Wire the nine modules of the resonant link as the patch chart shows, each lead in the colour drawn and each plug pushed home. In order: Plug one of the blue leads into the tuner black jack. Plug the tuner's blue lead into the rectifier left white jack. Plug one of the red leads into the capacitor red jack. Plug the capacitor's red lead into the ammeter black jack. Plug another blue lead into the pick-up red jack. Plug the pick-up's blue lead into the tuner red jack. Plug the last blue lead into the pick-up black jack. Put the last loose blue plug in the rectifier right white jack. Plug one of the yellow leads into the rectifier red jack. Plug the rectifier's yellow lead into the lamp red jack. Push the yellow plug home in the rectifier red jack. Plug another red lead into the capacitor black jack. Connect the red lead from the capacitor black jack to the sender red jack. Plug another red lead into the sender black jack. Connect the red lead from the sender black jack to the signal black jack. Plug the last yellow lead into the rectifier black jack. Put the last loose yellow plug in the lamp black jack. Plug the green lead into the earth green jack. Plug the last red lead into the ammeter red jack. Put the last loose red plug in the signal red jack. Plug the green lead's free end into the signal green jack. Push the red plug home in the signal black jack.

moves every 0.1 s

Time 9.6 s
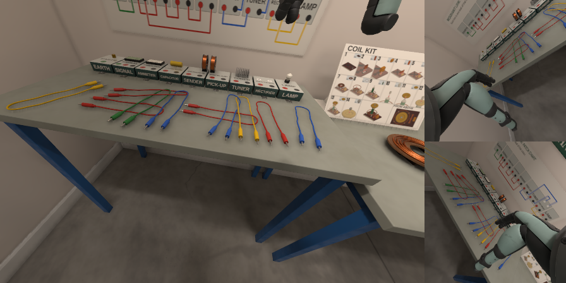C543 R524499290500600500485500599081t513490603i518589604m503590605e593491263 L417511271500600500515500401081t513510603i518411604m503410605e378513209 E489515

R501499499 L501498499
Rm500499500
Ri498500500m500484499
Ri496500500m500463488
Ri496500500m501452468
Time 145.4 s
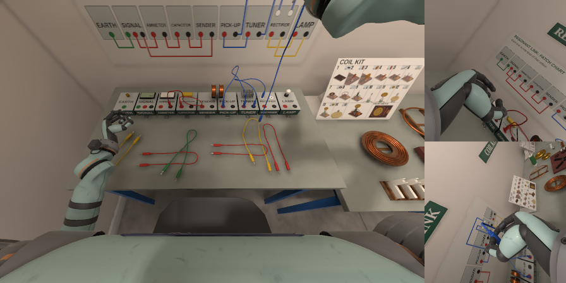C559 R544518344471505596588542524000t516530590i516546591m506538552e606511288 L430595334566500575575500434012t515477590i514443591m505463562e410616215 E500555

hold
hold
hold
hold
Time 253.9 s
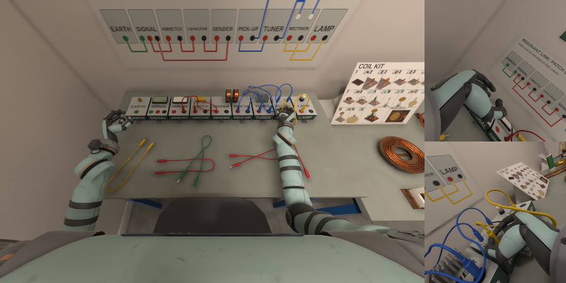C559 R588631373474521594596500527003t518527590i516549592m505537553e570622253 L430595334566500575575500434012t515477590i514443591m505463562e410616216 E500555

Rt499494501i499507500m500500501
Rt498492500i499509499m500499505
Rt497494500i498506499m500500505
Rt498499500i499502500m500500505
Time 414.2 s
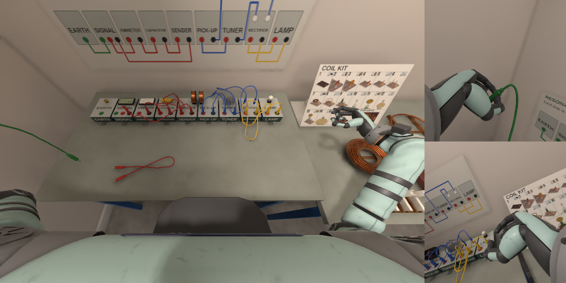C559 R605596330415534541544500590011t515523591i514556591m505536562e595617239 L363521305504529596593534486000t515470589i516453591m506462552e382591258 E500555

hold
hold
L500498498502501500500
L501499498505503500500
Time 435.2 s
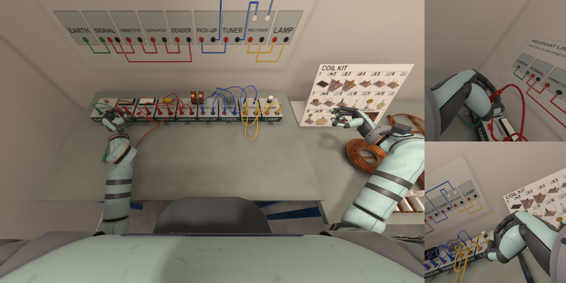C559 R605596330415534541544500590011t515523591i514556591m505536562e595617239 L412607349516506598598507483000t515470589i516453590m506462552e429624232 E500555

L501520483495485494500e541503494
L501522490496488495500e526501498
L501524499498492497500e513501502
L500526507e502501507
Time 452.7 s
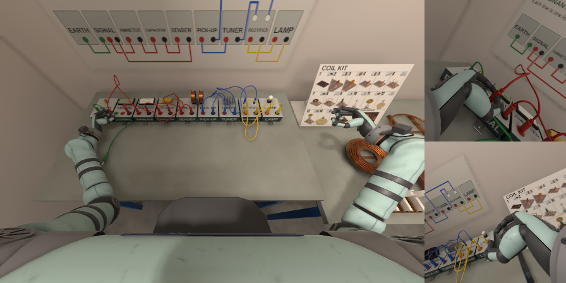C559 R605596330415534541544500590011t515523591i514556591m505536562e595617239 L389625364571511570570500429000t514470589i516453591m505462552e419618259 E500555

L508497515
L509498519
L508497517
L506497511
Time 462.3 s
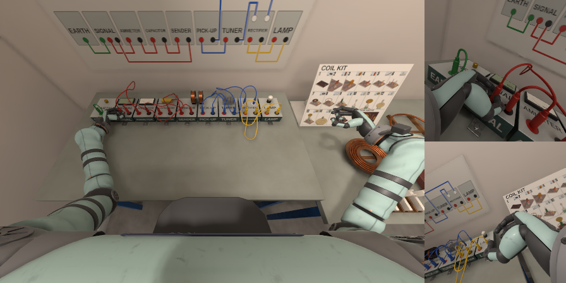C559 R605596331415534541544500590011t515523591i514556591m505536562e594617239 L393634373567535566570501429000t516469588i516453591m505462552e417615265 E500555

L500500499t500495498i501506497
Lt501500500i500500501
Lt501501500i500499500
L500500499t501502499i500499499
Lt500502500i500498499
Lt499506501i499494499m500500501
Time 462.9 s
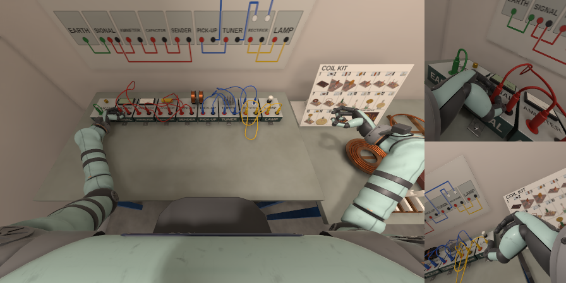C559 R605596330415534541544500590011t515523591i514556591m505536562e595617239 L393634372567535566570500428004t517472588i515450591m505462552e417615264 E500555

Lt498507502i499492500m500503504
Li499494500m500501506
Lt499501501i500498500m500500510
L499500499m500499509
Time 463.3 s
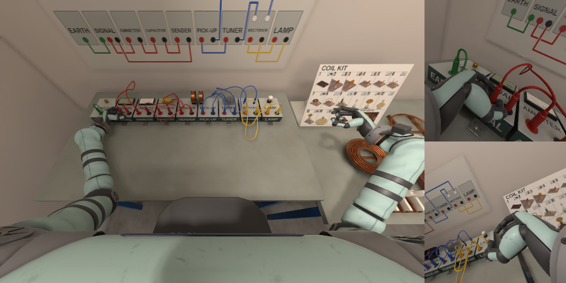C559 R605596330415534541544500590011t515523591i514556591m505536562e594617239 L393634372567535566570500429013t515479590i514443591m505464558e417615264 E500555

L496498496m500499508
L493496493m500499506
L489491488m500499504e497502493
L485486482m500500501
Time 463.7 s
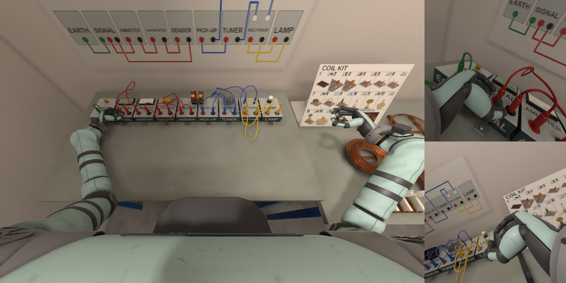C559 R605596330415534541543500590011t515523591i514556591m505536562e595617238 L391632369567535566570500429012t515478590i515444591m505463567e416616262 E500555

L486481477m500500499
L488476475
L489472473m500501498
L491469472500500500500
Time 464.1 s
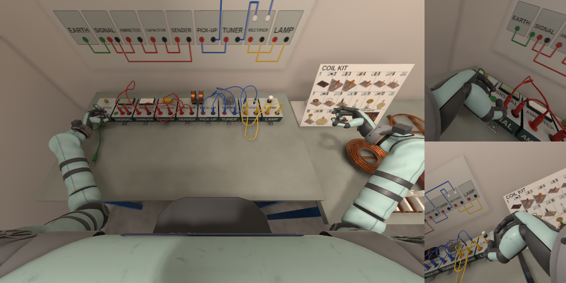C559 R605596330415534541544500590011t515523591i514556591m505536562e595617239 L385622359567535566570500429011t515477590i515444591m505463566e412617253 E500555

L494472473498499500500m500500498
L496478476495497501500m500500498e494500481
L498486480491495503500e497500485
L499491484488493504500m500500499
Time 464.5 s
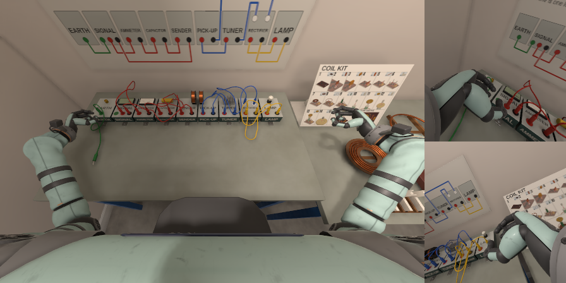C559 R605596330415534541543500590011t515523591i514556591m505536562e595617239 L383614349562542566574496433011t515477590i515444591m505464563e409617244 E500555

L499494486487491504500
L499496486486490505500
L500496486485490505500
L500496486485491505500
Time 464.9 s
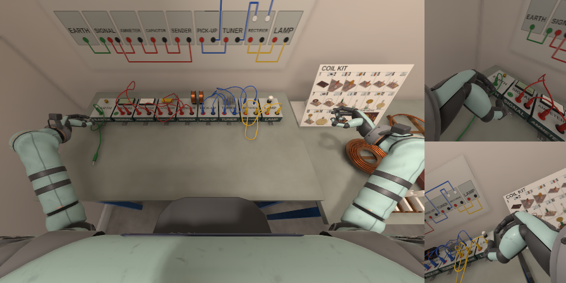C559 R605596331415534541544500590011t515523591i514556591m505536562e595617239 L382613343549560563584489446011t515477590i515444591m505464563e408617241 E500555

L500498486486490505500
L500500487486490505500
L500501487485491505500
L500502487485491505500
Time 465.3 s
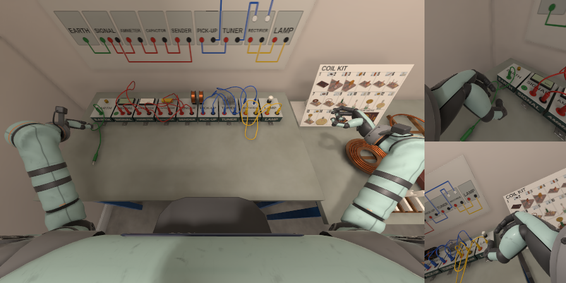C559 R605596331415534541544500590011t515523591i514556591m505536562e595617239 L381613336534577555592486463011t515477590i515444591m505464563e407616243 E500555

L500503486485490505500
L500503486484490504500
L500503487484491504500
L500504488485491505500
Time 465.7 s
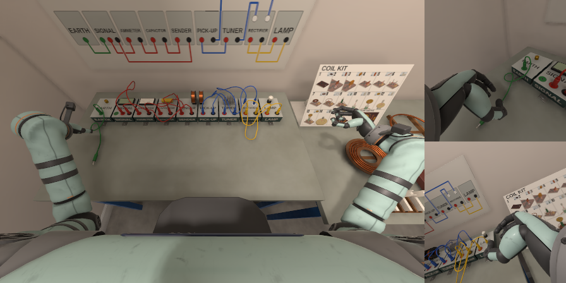C559 R605596330415534541544500590011t515523591i514556591m505536562e595617239 L380615330521589540597486480011t515477590i515444591m505464563e409617249 E500555

L501504487485491505500
L501504487484491505500
L500503487484490505500
L500502488485490504500
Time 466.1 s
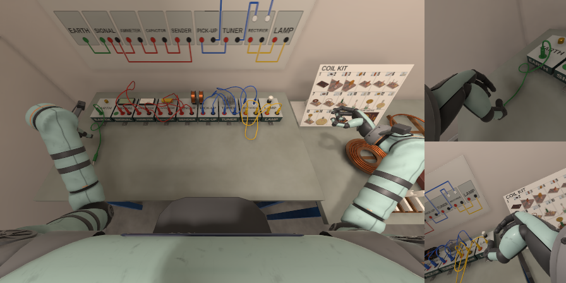C559 R605596330415534541544500590011t515523591i514556591m505536562e595617239 L379617324508597521600492498011t515477590i515444591m505464563e416617256 E500555

L500502488485491504500
L500502489486492504500e521500519
L501501492489494503500
L501500495493496502500
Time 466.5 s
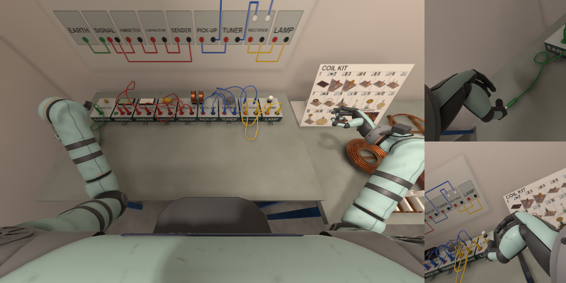C559 R605596330415534541544500590011t515523591i514556591m505536562e595617239 L379618318501600503599499511011t515477590i515444591m505464563e424617264 E500555

L500500497
L500500498499500500500
hold
hold
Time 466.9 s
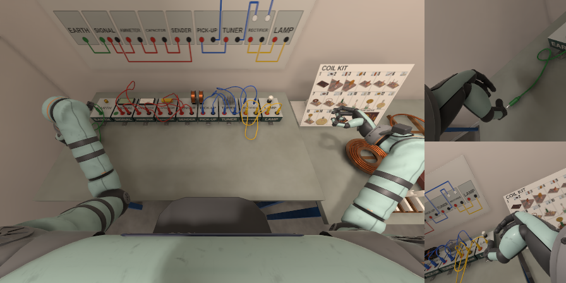C559 R605596330415534541544500590011t515523591i514556591m505536562e595617239 L379618318500600500599500513011t515477590i515444591m505464563e425617264 E500555

L497504498
L494510497500501500500
L491515496500503500500
L489519494500503500500
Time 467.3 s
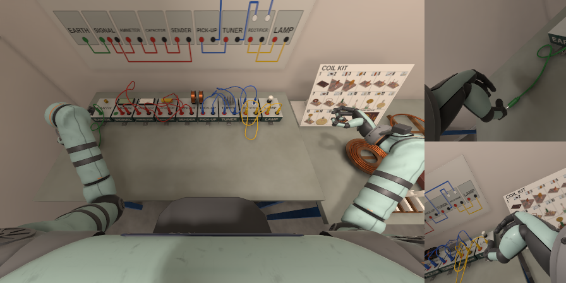C559 R605596330415534541543500590011t515523591i514556591m505536562e595617239 L376624317500600500599500510011t515477590i515444591m505464563e422618260 E500555

L489516494500503500500
L492511496
L496505498
hold
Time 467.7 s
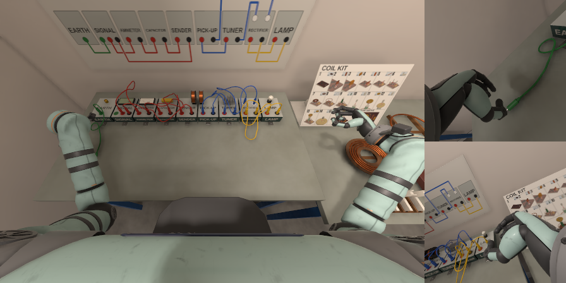C559 R605596330415534541544500590011t515523591i514556591m505536562e595617239 L374628316500600500600500508011t515477590i515444591m505464563e417618254 E500555

hold
hold
L500504499
L500511499e494500492
L500517499e491500488
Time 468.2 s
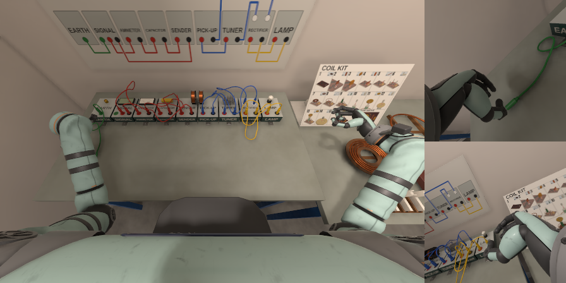C559 R605596330415534541544500590011t515523591i514556591m505536562e595617239 L374631316500600500600500508011t515477590i515444591m505464563e416618252 E500555

L500522499
L500523500
L500521500
L500517499
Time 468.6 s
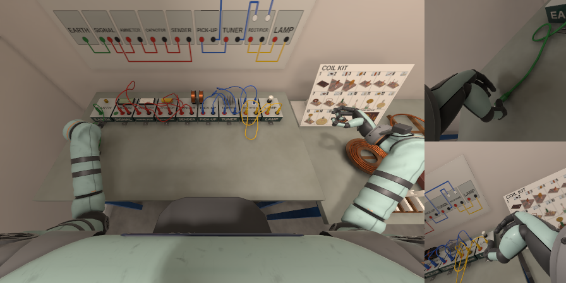C559 R605596330415534541544500590011t515523591i514556591m505536562e595617239 L374641316500600499600501508011t515477590i515444591m505464563e413618248 E500555

L500512499
L500508499
L500505499
hold
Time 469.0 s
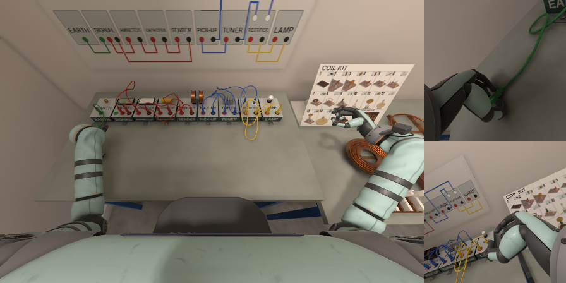C559 R605596330415534541544500590011t515523591i514556591m505536562e595617239 L374646316500600500600500508011t515477590i515444591m505464563e413618246 E500555

hold
Lt500497500i500502501
Lt500495500i500504501
hold
Li500505500
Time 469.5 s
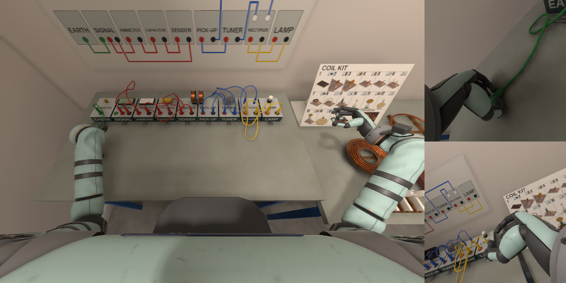C559 R605596330415534541544500590011t515523591i514556591m505536562e595617239 L374646316500600500600500508006t515474590i515447592m505464563e413618246 E500555

Li501505500
Lt500499500i501505500
Lt500498500i501505500
Lt500498498i500503498m500500499
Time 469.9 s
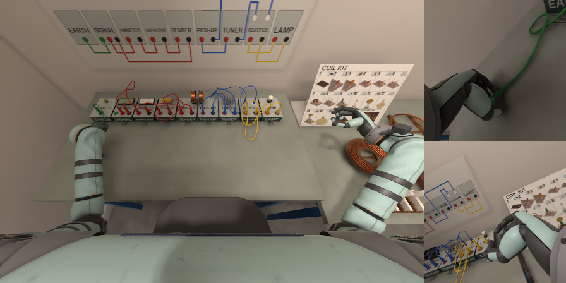C559 R605596330415534541544500590011t515523591i514556591m505536562e595617239 L374646316500600500600500508002t515472591i516452592m505464563e413618246 E500555

Lt501490494i501510494m500500498
Lt502482489i503516488m500500497
Lt503481488i504517487m500500497
Lt503480488i504518487m500500497
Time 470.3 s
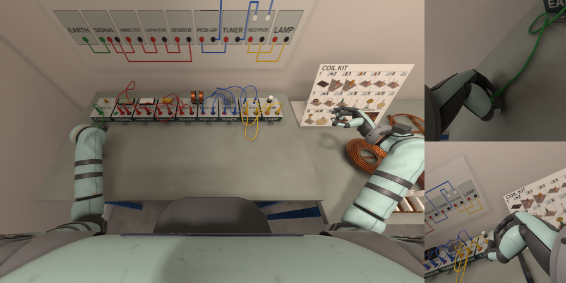C559 R605596330415534541544500590011t515523591i514556591m505536562e595617239 L374646316500600500600500508000t514470588i516453590m505464560e413618246 E500555

Lt503481489m500500497
hold
Lm500500497
L499498499
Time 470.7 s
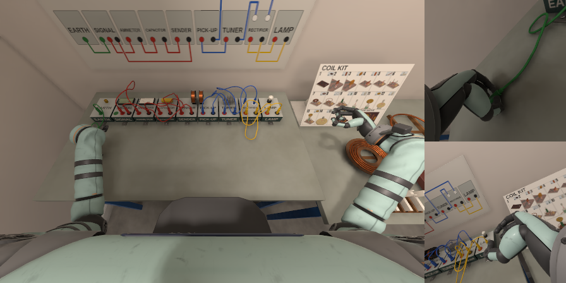C559 R605596330415534541544500590011t515523591i514556591m505536562e595617239 L374646316500600500600500508000t514470589i516453591m505464557e413618246 E500555

L499494499
L500488499i504519487m500500498
L500478500501501500500e501499506
L500470501502501499500e502499509
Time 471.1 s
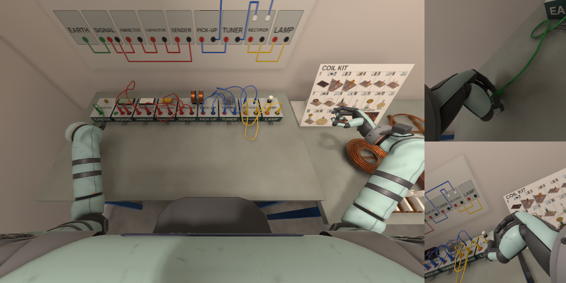C559 R605596330415534541544500590011t515523591i514556591m505536562e595617239 L374641316500600500600500508000t514470589i516453591m505463554e413618247 E500555

L501465502505502498500t504481489i504519486m500499499e503499510
L501463504508503498500e503499510
L501462507512504497500e501498509
L501461508515505496500e498498507
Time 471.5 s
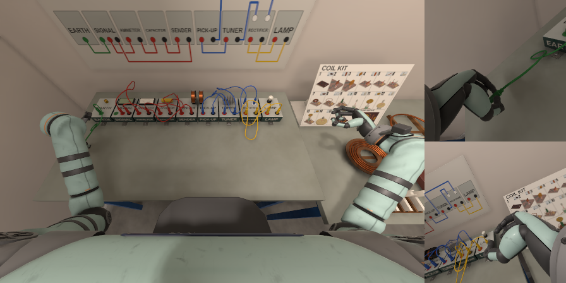C559 R605596330415534541544500590011t515523591i514556591m505536562e595617239 L374625319504599513600496503000t514470589i516453591m505463553e414618251 E500555

L501461509517506496500
L501462510517507496500
L502467514517507496500
L503472517517506496500
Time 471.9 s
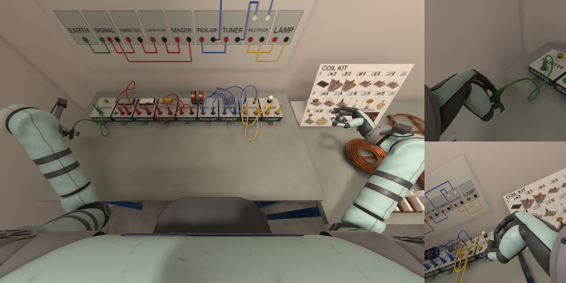C559 R605596330415534541544500590011t515523591i514556591m505536562e595617239 L375610324512593534599490493000t514470589i516453591m505463553e413617255 E500555

L504477520517506496500
L505481523517506496500e491496498
L505485524517506496500
L505488524518506496500
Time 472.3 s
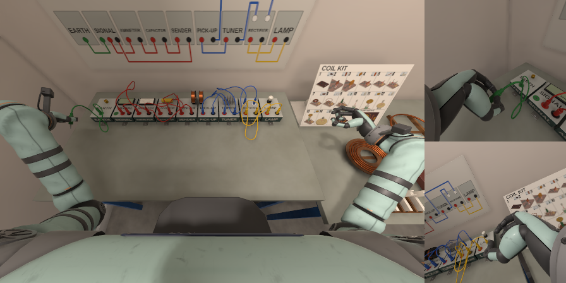C559 R605596330415534541543500590011t515523591i514556591m505536562e595617239 L378600336523579557597487479000t514470589i516453591m505463553e410615256 E500555

L505493526518507496500
L505500528518507496500
L505506529518506495500
L505509529518506495500
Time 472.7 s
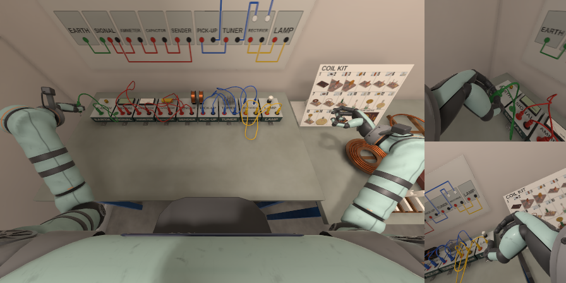C559 R605596330415534541544500590011t515523591i514556591m505536562e595617239 L381599349534560572593488466000t514470589i516453591m505463553e411616254 E500555

L505512525517506496500
L505515518517506496500
L505518508518506496500
L505520500518506496500
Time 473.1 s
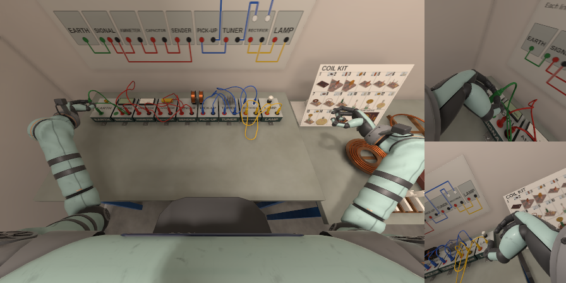C559 R605596330415534541544500590011t515523591i514556591m505536562e595617239 L384605358545538581589492454000t514470589i516453591m505463553e414618250 E500555

L503522497517506496500
L502524497515506496500
L501527501512504497500
L500529506509502497500
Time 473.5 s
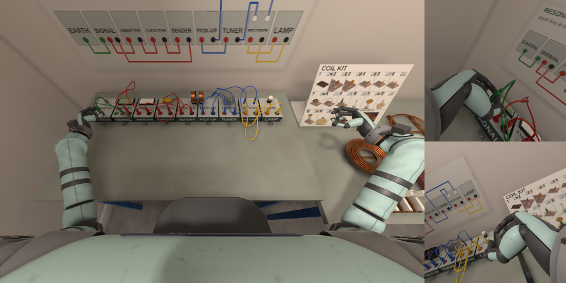C559 R605596330415534541543500590011t515523591i514556591m505536562e595617239 L385615358554517583584498446000t514470589i516453591m505463553e411618243 E500555

L499526510506502498500t504482490i504519485m500500499
L499519514
L500510518501500500500
L501503520501500500500
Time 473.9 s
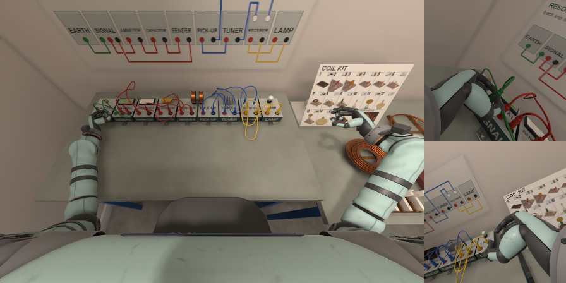C559 R605596330415534541544500590011t515523591i514556591m505536562e595617239 L385624364555511583583499445000t515470589i516453591m505463552e409617248 E500555

L501500519
L500499518
L499499513
L500499508
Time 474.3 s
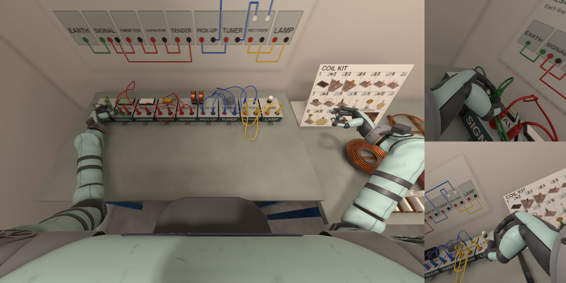C559 R605596330415534541544500590011t515523591i514556591m505536562e595617239 L385625372555510583583500444000t515470589i516453591m505463552e411615257 E500555

L500498504t503480487i505520485
hold
hold
hold
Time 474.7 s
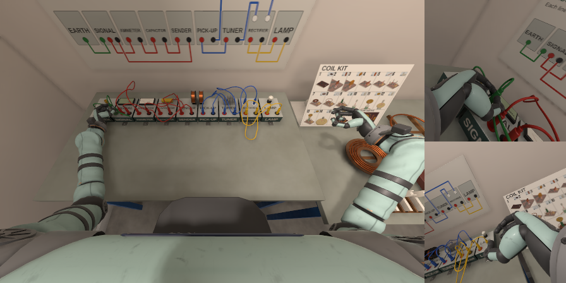C559 R605596330415534541544500590011t515523591i514556591m505536562e595617239 L385625373555510583583500444000t515470589i516453591m505463552e411615258 E500555

L500500498
L500503498
L500505498
L501505499
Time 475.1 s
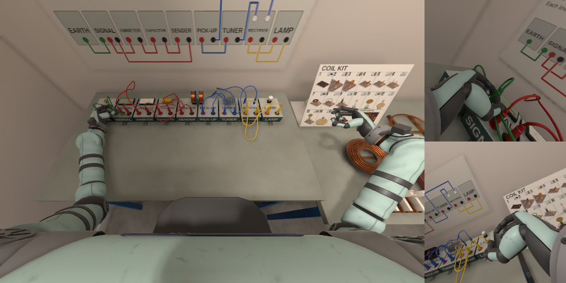C559 R605596330415534541544500590011t515523591i514556591m505536562e595617239 L385626373555510583583500445000t515470589i516453591m505463552e412615259 E500555

L501504499
L500502499
hold
hold
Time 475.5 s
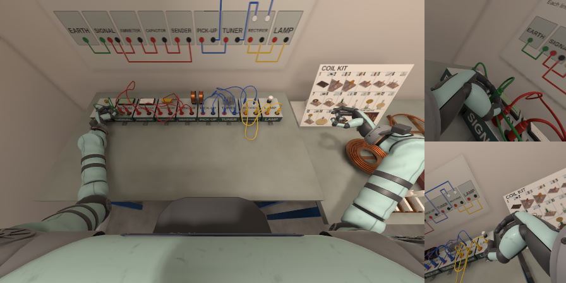C559 R605596330415534541544500590011t515523591i514556591m505536562e595617239 L385628373555510583583500445000t515470589i516453591m505463552e413615259 E500555

L499501499497500502500
L499502499493500505500
L498504498490500506500
L498506498490500506500
